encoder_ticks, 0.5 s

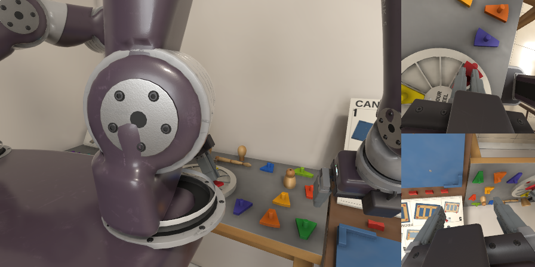R joints 75 4 41 122 85 40 19, 270 -411 159, 64 6 -76, -10 100 -1, 94. L joints -23 44 36 62 48 41 -108, 468 -104 58, -9 -49 -87, -100 6 7, 12. Torso joints 699. Base. Camera -139 -314 383, 89 36 -29, 37 -93 -2
2898,2099,2517,3432,3017,2501,2264,94,1785,2551,2461,2758,2597,2510,823,12,699,0,0,2048

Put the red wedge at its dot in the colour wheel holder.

2897,2100,2517,3432,3016,2501,2264,94,1785,2573,2461,2742,2592,2499,814,0,699,0,0,2048
